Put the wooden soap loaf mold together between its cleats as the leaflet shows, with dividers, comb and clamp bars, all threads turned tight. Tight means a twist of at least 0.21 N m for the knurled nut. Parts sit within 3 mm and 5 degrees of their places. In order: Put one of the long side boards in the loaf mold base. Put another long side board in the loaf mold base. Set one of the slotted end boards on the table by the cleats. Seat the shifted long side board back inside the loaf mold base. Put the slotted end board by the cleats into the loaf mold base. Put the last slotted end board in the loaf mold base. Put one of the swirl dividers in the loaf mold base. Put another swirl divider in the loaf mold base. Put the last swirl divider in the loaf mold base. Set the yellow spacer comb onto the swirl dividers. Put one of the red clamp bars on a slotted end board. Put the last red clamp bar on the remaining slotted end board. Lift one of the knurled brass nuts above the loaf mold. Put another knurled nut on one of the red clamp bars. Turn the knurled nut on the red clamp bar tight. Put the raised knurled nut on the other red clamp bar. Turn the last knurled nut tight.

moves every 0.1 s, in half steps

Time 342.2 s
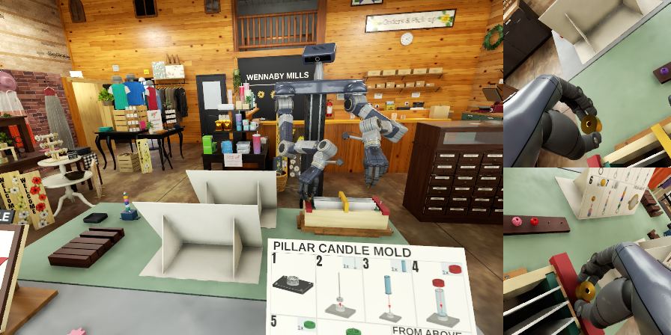C518 R559615493500600499412500452023t513528624i525564625m505569626r490543555l478542550e547578577 L611588467498600499514501599020t515472625i524437625m506436625r490457556l478458551e675551545

Rt502494500i499509500m501507499r500498504l500499503
Rm501503499r501496505l501498506
Ri499502500m501499499r500498506l501499504
hold
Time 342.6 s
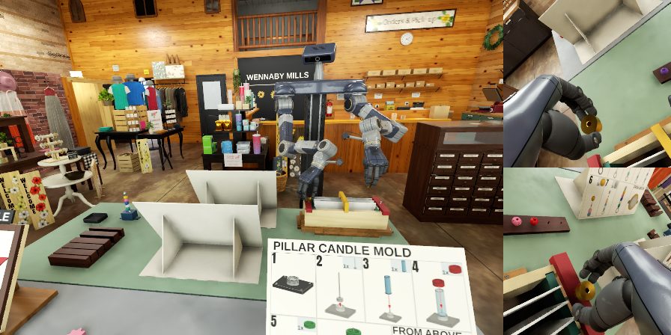C518 R559615493500600499412500452035t514522624i524572625m506573625r490540562l478540556e547578577 L611588467498600499514502599020t515472625i524437625m506436625r490457556l478458551e675551545

Rm500498500l501498503
Rr500500502
Rr500500502
Rr500500502l500500502
Rr500500502
R499498501500502500500
